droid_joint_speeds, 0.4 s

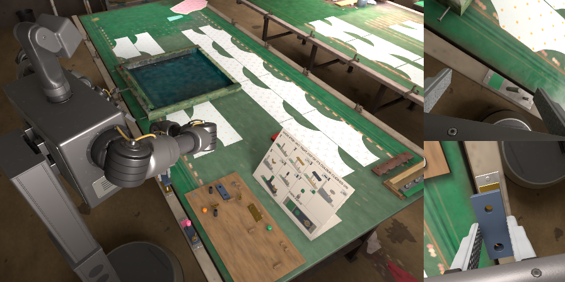R joints 63 -6 -112 89 -69 -27 113, 338 22 859, 1 1 -100, -95 30 0, 34. L joints 54 77 -101 114 -13 -25 -73, 429 427 939, 50 -18 -85, 0 -98 20, 110. Torso joints 915. Base. Camera -140 -758 1960, 51 50 -70, 69 -72 -1

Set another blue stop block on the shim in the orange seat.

[-0.02, -0.01, -0.01, -0.05, 0.02, 0.01, -0.04, 0.78, 0.00, 0.00, 0.00, 0.00, 0.00, 0.00, 0.00, 0.00, -0.001, 0.000, 0.000, 0.000]
